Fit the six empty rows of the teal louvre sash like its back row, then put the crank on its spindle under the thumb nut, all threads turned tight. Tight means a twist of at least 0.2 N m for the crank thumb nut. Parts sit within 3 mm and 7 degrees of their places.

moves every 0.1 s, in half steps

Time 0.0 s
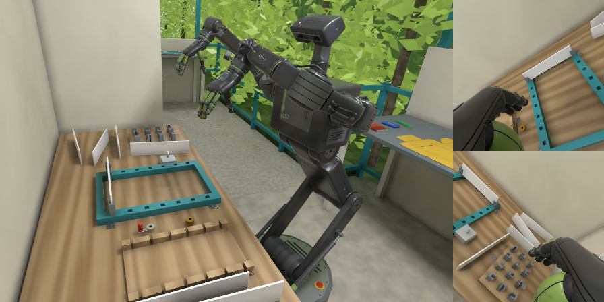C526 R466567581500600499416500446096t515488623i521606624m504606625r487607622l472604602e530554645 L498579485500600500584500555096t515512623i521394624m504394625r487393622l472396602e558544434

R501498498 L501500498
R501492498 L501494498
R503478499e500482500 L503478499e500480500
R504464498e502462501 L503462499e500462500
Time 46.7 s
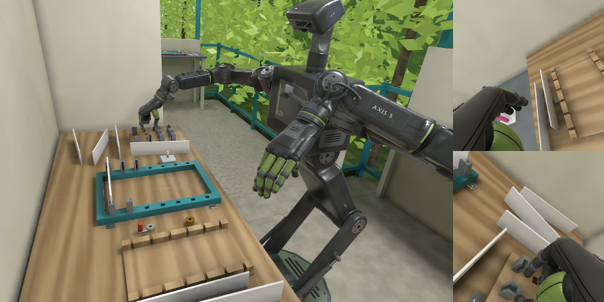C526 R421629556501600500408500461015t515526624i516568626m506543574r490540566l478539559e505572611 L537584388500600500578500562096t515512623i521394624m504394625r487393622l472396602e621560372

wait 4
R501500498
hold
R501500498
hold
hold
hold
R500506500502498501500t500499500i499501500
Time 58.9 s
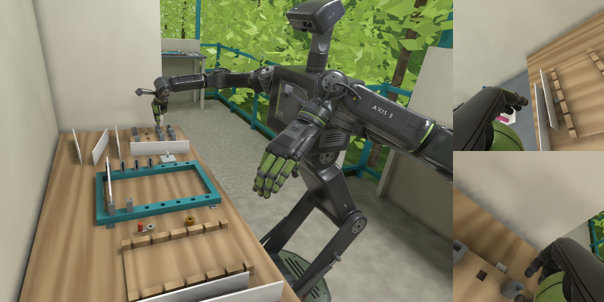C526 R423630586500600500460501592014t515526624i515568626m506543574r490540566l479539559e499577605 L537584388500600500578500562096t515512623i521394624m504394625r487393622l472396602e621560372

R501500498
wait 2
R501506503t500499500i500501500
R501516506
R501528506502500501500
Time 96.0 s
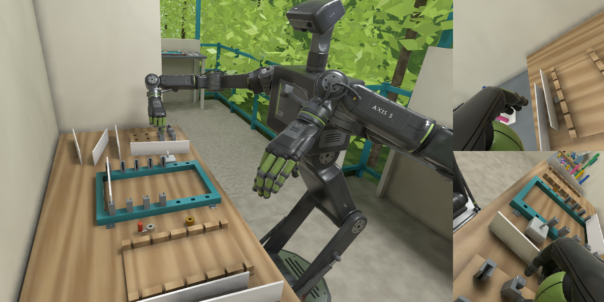C526 R434632562500600500540500408017t515524625i515569626m506543574r490541566l479539559e493580598 L537584388500600500578500562096t515512623i521394624m504394625r487393622l472396602e621560372

R504532501
R503530499
R502522501
R502510501
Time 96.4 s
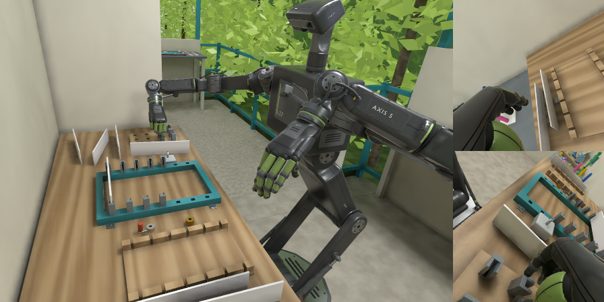C526 R434638562500600500540500408017t515524625i515569626m506543574r490541566l479539559e493582597 L536584388500600500578500562096t515512623i521394624m504394625r487393622l472396602e621560372

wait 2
R500500500
hold
Rt500505500i500493500
hold
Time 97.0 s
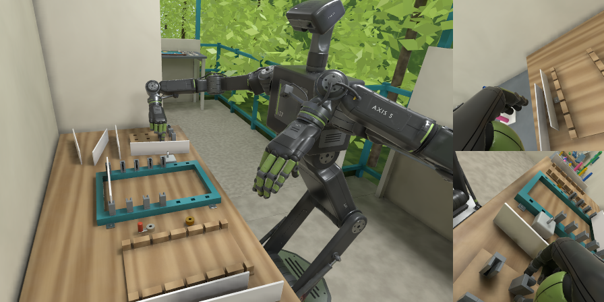C526 R434639562500600500540500408013t516526625i515566626m506543574r490541566l479539559e493582597 L536584388500600500578500562096t515512623i521394624m504394625r487393622l472396602e621560372

Rt499505500i500493500
Rt499505500i500493500
Rt500504500i501493500
Rt500502500i500496499
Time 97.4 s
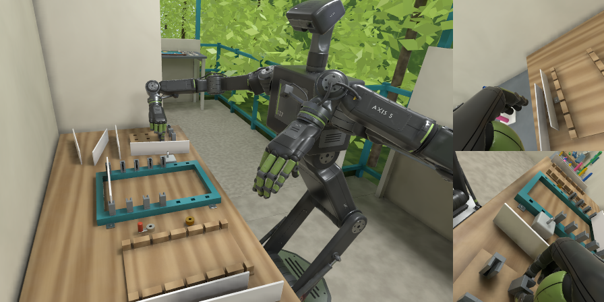C526 R434639561500600500540500408006t515530625i516560627m506543574r490541566l479539559e493582597 L537584388500600500578500562096t515512623i521394624m504394625r487393622l472396602e621560372

Rt500504499i501493498r500500499
Rt501508497i502491496m500500497r500500497l501500497
R502498501
R502492501t501510497i502491497m500500497r499500497
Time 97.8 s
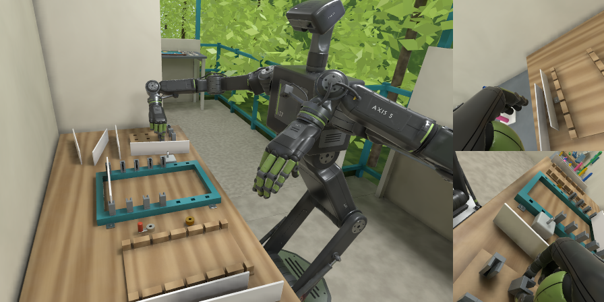C526 R434639562500600500540500408006t515530624i516559625m506543571r491541564l479539557e493582597 L536584388500600500578500562096t515512623i521394624m504394625r487393622l472396602e621560372

R500484500t501509498i501491498m500500497r499500497l500500498
R500466500m500500497l500500498
R503448499m500500497r500500497l500500498
R507436490500504500500m500500497r500501497l501501498
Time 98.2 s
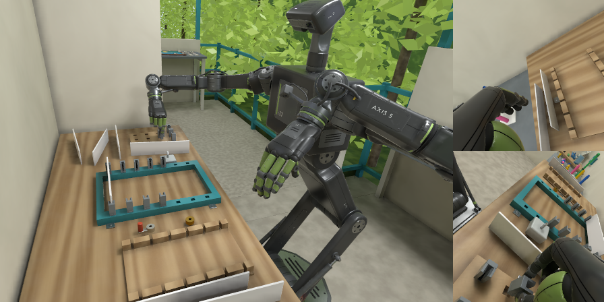C526 R434630561500600500540500408006t515530624i516559626m506544568r490540561l479539555e493580598 L536584388501600500578500562096t515512623i521394624m504394625r487393622l472396602e621560372

R510436475500510500500e506474516
R516448455500516500500m500500497r500501498l500501498
R521464437498524499500
R528482420499530497500
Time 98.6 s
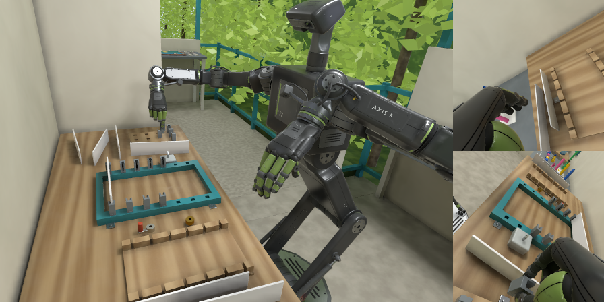C526 R438620550500600500526500403006t515530624i516558626m506544565r490541558l478541553e496576602 L537584388500600500578500562096t515512623i521394624m504394625r487393622l472396602e621560372

R531492407501536498500m500501499r500501499l500501499
R534498403500538500500
R533500401498538499500
R533502401498538499500
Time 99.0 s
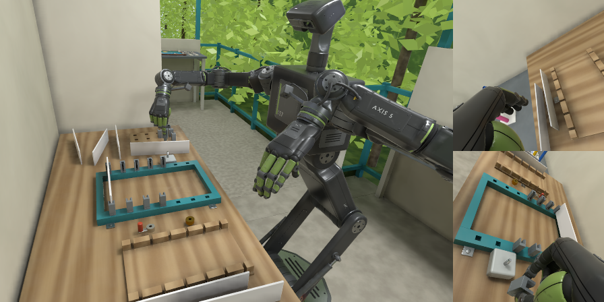C526 R445620529500600501498501400006t515530624i516558626m506545564r490542558l478542552e498576604 L537584388501600500578500562096t515512623i521394624m504394625r487393622l472396602e621560372

R533502401500538500500
R533502401500538500500e480504479
R533500401500540500500
R534500403500538500500
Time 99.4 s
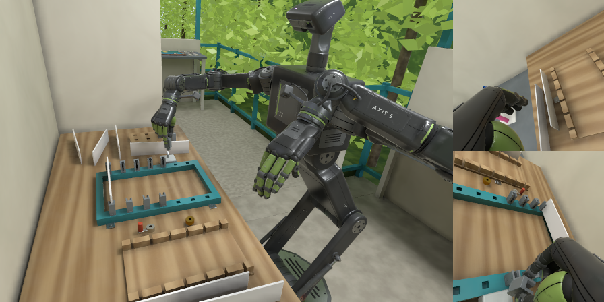C526 R452620507500600501470501405006t515530624i516558626m506545564r490542558l478542552e493578599 L537584388500600500578500562096t515512623i521394624m504394625r487393622l472396602e621560372

R534500403500538500500
R531500403500540500500
R530500402500540500500
R531502403500538500500
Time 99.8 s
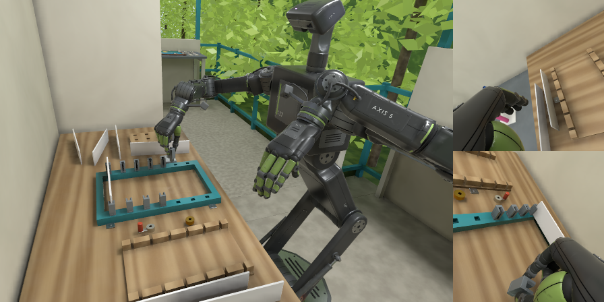C526 R460620486500600501444501417006t515530624i516558626m506545564r490542558l478542552e484583584 L537584388500600500578500562096t515512623i521394624m504394625r487393622l472396602e621560372

R531500403500538500500
R531500403500538500500
R531500403502540501500
R531500403502540501500
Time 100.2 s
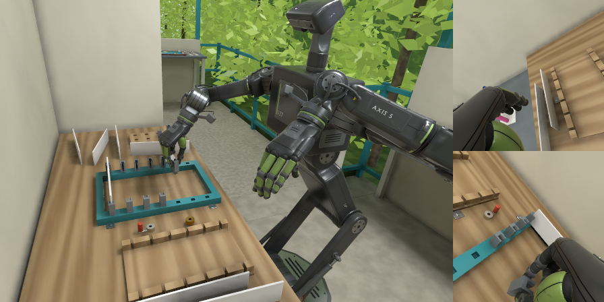C526 R467620464501600501422501437006t515530624i516558626m506545564r490542558l478542552e478589559 L537584388501600500578500562096t515512623i521394624m504394625r487393622l472396602e621560372

R533502404499538502500
R530512416500532500500
R524522432500526500500t502509498e514506408
R517532453499520502500
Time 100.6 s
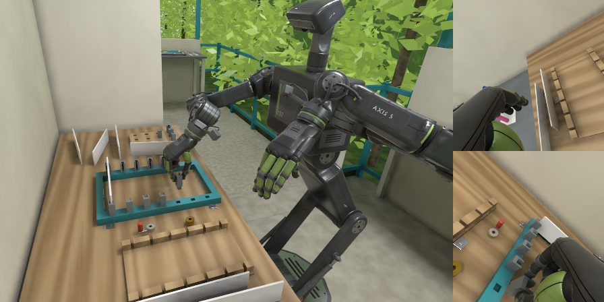C526 R473623446501600501410501456006t515530624i516558626m506545564r490542558l478542552e479591534 L537584388500600500578500562096t515512623i521394624m504394625r487393622l472396602e621560372

R510536471499512502500
R506534487500506500500
R504524498
R501512503
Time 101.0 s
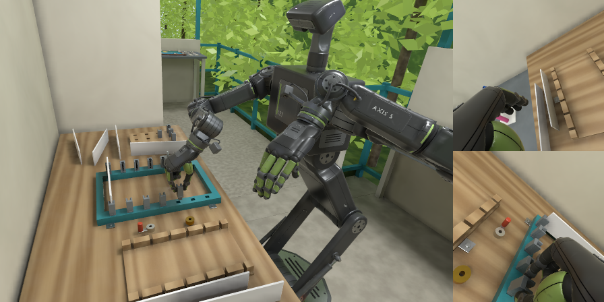C526 R474630444500600501408501460006t516530624i516559626m506545564r490542558l478542552e481594529 L537584388500600500578500562096t515512623i521394624m504394625r487393622l472396602e621560372

hold
hold
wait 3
R499498504
hold
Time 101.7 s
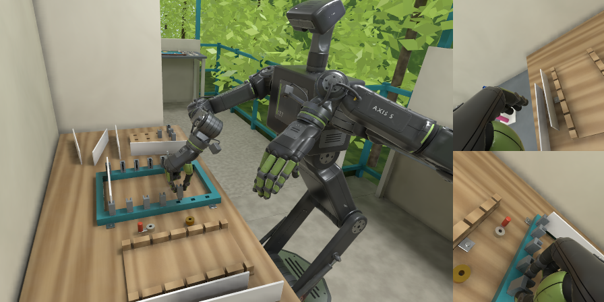C526 R474630444500600501408501460006t516530624i516559626m506545564r490542558l478542552e481595530 L537584388500600500578500562096t515512623i521394624m504394625r487393622l472396602e621560372

hold
hold
R498502506499500502500
R496506507498500503500
R496508507
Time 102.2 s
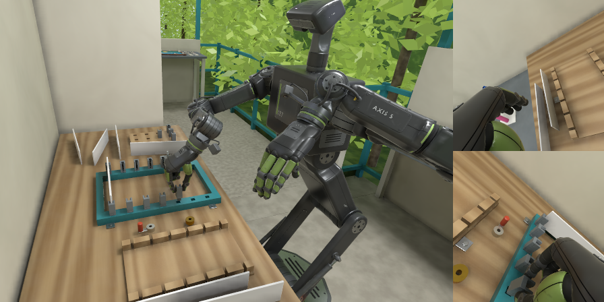C526 R473631445499600500408499460006t516530624i516559626m506545564r490542558l478542552e481595531 L537584388500600500578500562096t515512623i521394624m504394625r487393622l472396602e621560372

R498506503499500502500
hold
R501500503
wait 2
R500500500501500503500
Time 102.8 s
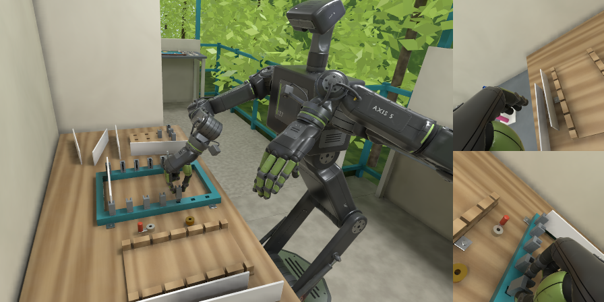C526 R473632445499600499408499460006t516530624i516559626m506545564r490542558l478542552e482596531 L537584388500600500578500562096t515512623i521394624m504394625r487393622l472396602e621560372

hold
R502504501
R501510503502500501500
R501518503
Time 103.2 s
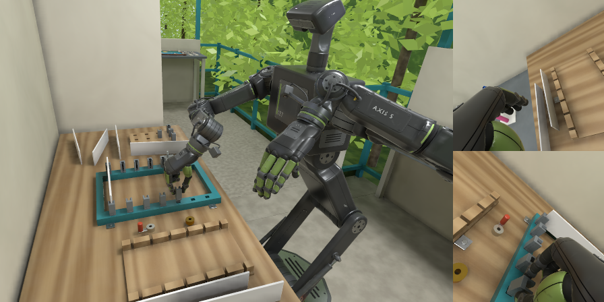C526 R473633445497600500408498460006t516530624i516559626m506545564r490542558l478542552e482596531 L537584388500600500578500562096t515512623i521394624m504394625r487393622l472396602e621560372

R502522501
R502514501
R501504503
hold
hold
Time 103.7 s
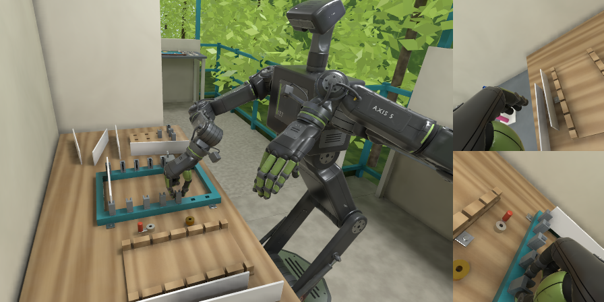C526 R472636445497600501408498460007t516530625i516559626m506545564r490542558l478542552e482598531 L537584388500600500578500562096t515512623i521394624m504394625r487393622l472396602e621560372

Rt501507499i501493498
Rt500502499i500498499
Rt500499500i500501500
Rt500497500i500503500
Rt500495500i499505500
Rt500492500i499511499m500500502r500498503l500500502
Rt500497500i499507499m500497505r500497504l500498505
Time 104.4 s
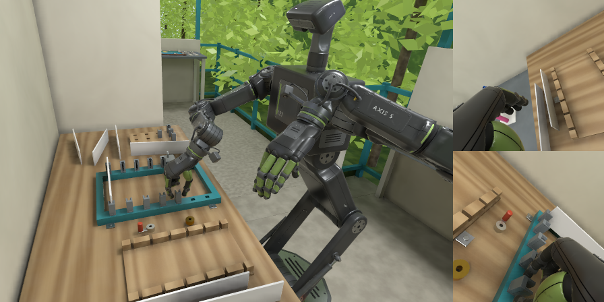C526 R472636445497600501408498460017t516523625i515567626m506545565r490541559l478541553e482598531 L537584388500600500578500562096t515512623i521394624m504394625r487393622l472396602e621560372

Rt500501500m500498505r500499506l500499503
Rm500500503r500500505l500499502
R502494501i500499500m500500502l501499503
R502484501m500499503r500500502
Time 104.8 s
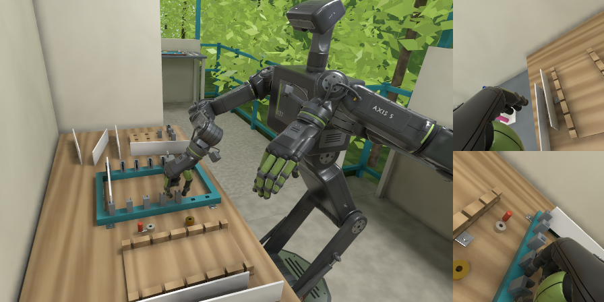C526 R473636445497600501408498460015t516525625i515569625m506543570r490540565l478539557e482597531 L537584388500600500578500562096t515512623i521394624m504394625r487393622l472396602e621560372

R501468503t499500500m500500502l501499503
R500456507m500500502r500500501e489476502
R495452521498494499500m500501502l500500501
R490452539498486499500
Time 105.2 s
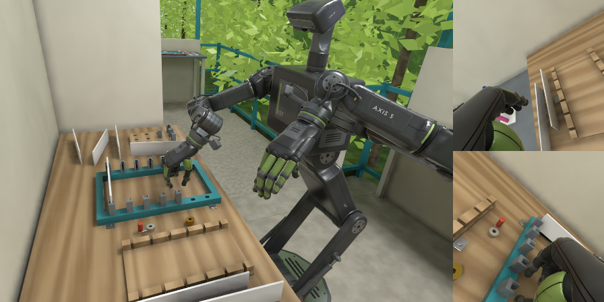C526 R472627448497600500410498457014t515526625i515568625m506543572r490540566l479539559e480593533 L537584388500600500578500562096t515512623i521394624m504394625r487393622l472396602e621559372

R485464565500480500500m500501502
R484476585500474500500
R481488600501468498500
R479496606499464497500e507480640
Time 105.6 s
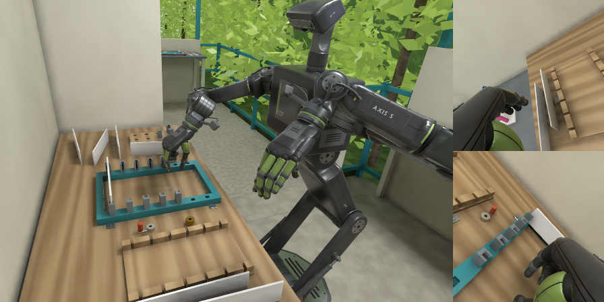C526 R467622466497600500421498439015t515526625i515568625m507543574r490540566l479539559e478590554 L537584388500600500578500562096t515512623i521394624m504394625r487393622l472396602e622560372

R477498610498464499500e519472643
R477498610498464499500
R477498610499464497500
R477498610501464498500
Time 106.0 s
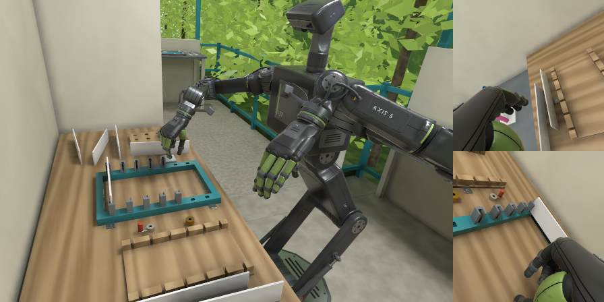C526 R462622490498600499440498420015t515526625i515568625m507543574r490540566l479539559e484584584 L537584388500600500578500562096t515512623i521394624m504394625r487393622l472396602e621560372

R477496610500464500500
R477498610500462500500
R475498609500462500500
R476498607500464500500
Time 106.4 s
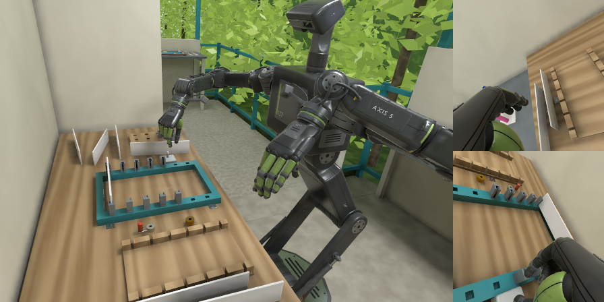C526 R456622514499600499465499406015t515526625i515568625m507543574r490540566l479539559e497576604 L537584388500600500578500562096t515512623i521394624m504394625r487393622l472396602e621560372

R476498607500464500500
R478498608501462498500
R478498608501462498500
R477498605500462500500
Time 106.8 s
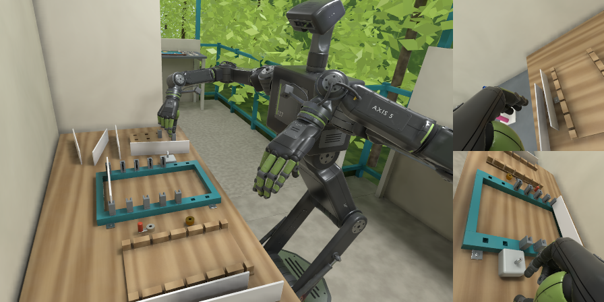C526 R451622538499600500491500400015t515526625i515568625m507543574r490540566l479539559e506570612 L537584388500600500578500562096t515512623i521394624m504394625r487393622l472396602e621560372

R477498605500462500500
R478498608502462501500
R476498607502462501500
R477500605502462501500e483502489
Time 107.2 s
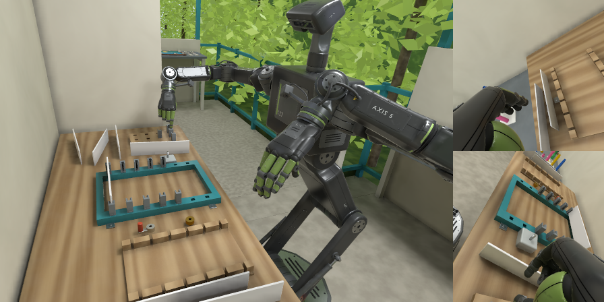C526 R445622561499600499519499402015t515526625i515568625m507543574r490540566l479539559e507570613 L537584389500600500578500562096t515512623i521394624m504394625r487393622l472396602e621560372

R480508595502466501500
R483518583503470499500
R486526563503476499500
R491530542503484499500
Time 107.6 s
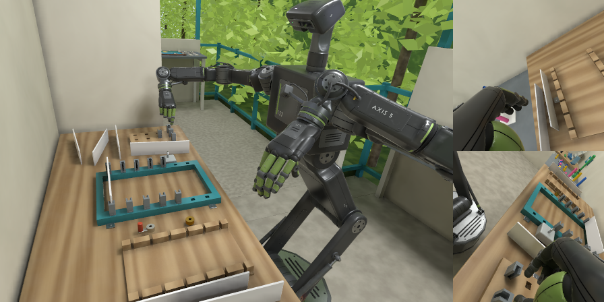C526 R442626578500600499538499408015t515526625i515568625m507543574r490540566l479539559e503572609 L536584389500600500578500562096t515512623i521394624m504394625r487393622l472396602e621560372

R495528521
R498522506
R500512500
hold
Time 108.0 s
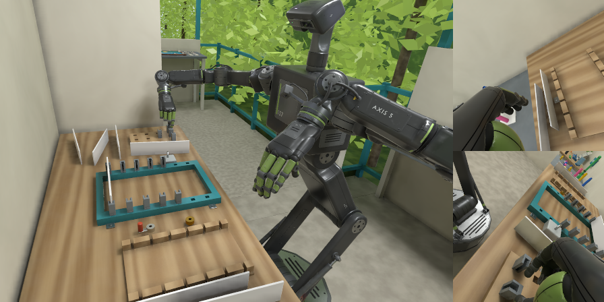C526 R441631579500600500540500408015t515526625i515568625m507543574r490540566l479539559e501574608 L537584389500600500578500562096t515512623i521394624m504394625r487393622l472396602e621560372

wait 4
R501498498
hold
hold
R501500498
hold
R500500500t500499500i500501500
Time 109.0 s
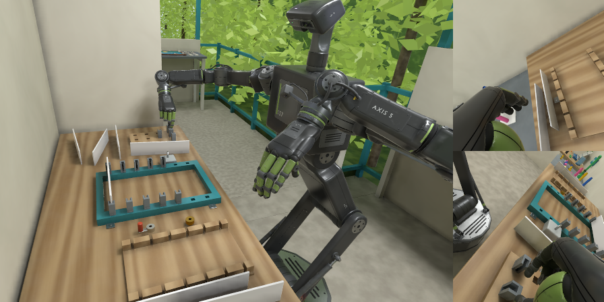C526 R441631579500600500540500408015t515526625i515568625m507543574r490540566l479539559e501574608 L537584389500600500578500562096t515512623i521394624m504394625r487393622l472396602e621560372

R502508501
R502516501
R502526501499500502500
R500532500
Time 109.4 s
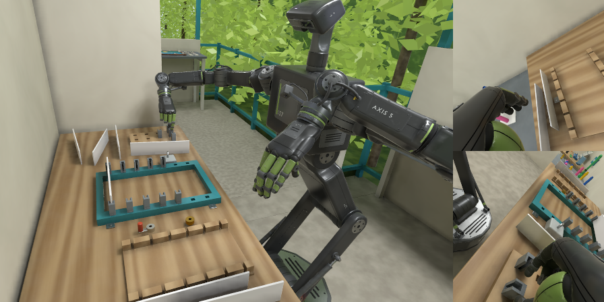C526 R441634579500600500540500408016t515525625i515569625m507543574r490540566l479539559e501575607 L537584389500600500578500562096t515512623i521394624m504394625r487393622l472396602e621560372

R502530501
R500522500
R500510500
hold
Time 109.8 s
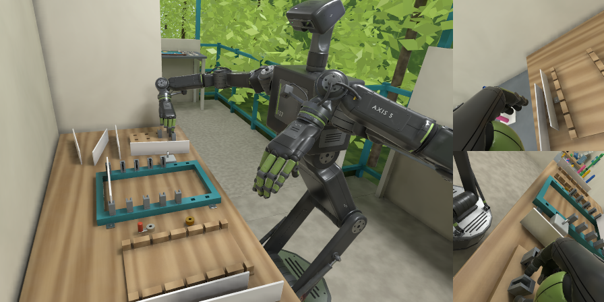C526 R441639579499600500540500408016t515525625i515569625m507543574r490540566l479539559e501577607 L537584389500600500578500562096t515512623i521394624m504394625r487393622l472396602e621560372

hold
Rt500506500i500495500
hold
Rt500506500i500495500
Rt500505500i500495500
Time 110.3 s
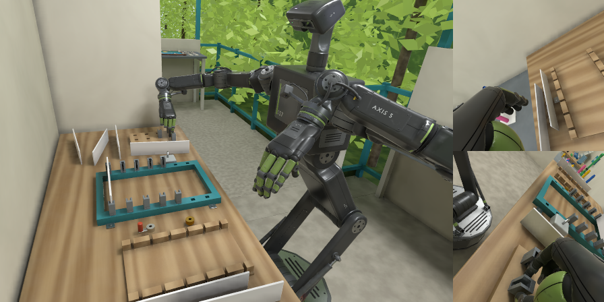C526 R441639579499600500540500408008t515530625i515564625m507543574r490540566l479539559e501576607 L537584389500600500578500562096t515512623i521394624m504394625r487393622l472396602e621560372

Rt500505500i500495500
Rt500505500i500495500
Rt500503499i500497499
Rt501507497i501493497m500500498r500500498l500501498
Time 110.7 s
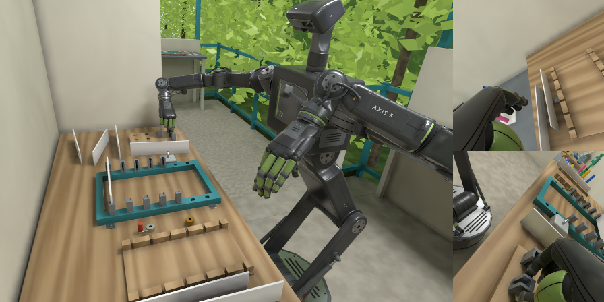C526 R441639579499600500540500408005t515532625i515562626m507543574r490540566l479539559e501576607 L537584389500600500578500562096t515512623i521394624m504394625r487393622l472396602e621560372

Rm500500497r500500497l501500497
R500494500t501509498i501491498l501500497
R500484500i501492498m500500497r500500497l501500498
R503466499m500500497r500500497l500500498
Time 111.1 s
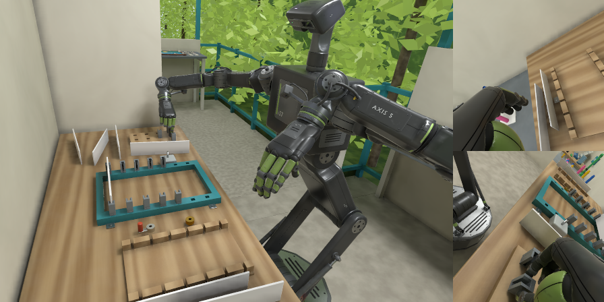C526 R441637579499600500540500408004t515533625i515561626m507543571r490540563l479539556e501576607 L537584389500600500578500562096t515512623i521394624m504394625r487393622l472396602e621560372

R504448498m500500497l500500498
R504436493498504499500m500500497r500500497l500500498
R503432488498508499500
R507444476500514500500m500500497r500501498l500501498
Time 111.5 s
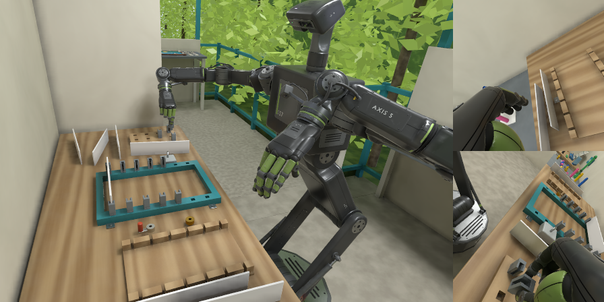C526 R442625578500600499537500407004t515533625i515561625m507544567r490540560l479539554e503572609 L537584389500600500578500562096t515512623i521394624m504394625r487393622l472396602e621560372

R508460462500522500500
R514478451501530498500
R515492442501536498500m500501499r499501499l500501499
R517498439498538499500
